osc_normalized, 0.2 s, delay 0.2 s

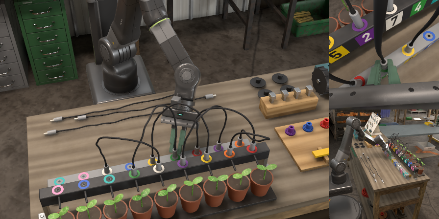R 655 71 71, 58 -34 -74, -50 -86 0, 13. Base. Camera 1504 -178 1056, -71 18 -68, 26 97 -1

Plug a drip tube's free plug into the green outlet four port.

[-0.004, 0.000, -0.058, 0.003, 0.007, 0.001, 1.00, 0.000, 0.000, 0.000]
